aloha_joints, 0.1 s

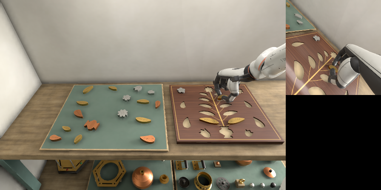R joints 9 23 106 42 36 -86, 675 13 30, -1 4 -100, 88 48 1, 4, tips 24 47 155, 26 82 157, 9 64 89, -15 61 80, -32 59 73. Torso joints 377. Base. Camera -35 213 605, 74 19 -65, 22 -97 -4
[0.155, 0.398, 1.854, 0.725, 0.623, -1.500, 0.03, 0.024, 0.047, 0.155, 0.026, 0.082, 0.157, 0.009, 0.064, 0.089, -0.015, 0.061, 0.080, -0.032, 0.059, 0.073, 0.377, 0.000, 0.000, 0.000]

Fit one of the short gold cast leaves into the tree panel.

[0.152, 0.405, 1.861, 0.744, 0.606, -1.503, 0.00, 0.025, 0.059, 0.150, 0.027, 0.072, 0.152, 0.009, 0.064, 0.089, -0.015, 0.061, 0.080, -0.031, 0.059, 0.072, 0.377, 0.000, 0.000, 0.000]
